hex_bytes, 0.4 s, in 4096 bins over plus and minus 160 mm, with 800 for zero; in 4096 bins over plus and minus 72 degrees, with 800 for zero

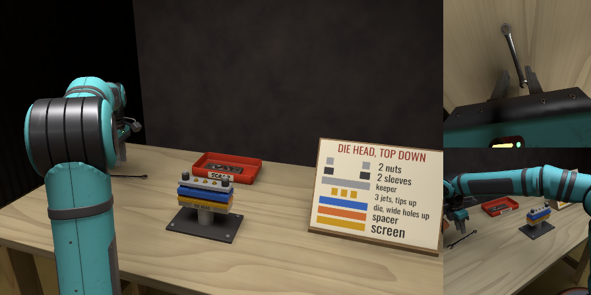R -348 452 994, 1 100 1, -15 1 -99, 32. Base. Camera 519, 0 38 93, 100 0 0

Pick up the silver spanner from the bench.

7F980781B7FD8017E9B4E800800800
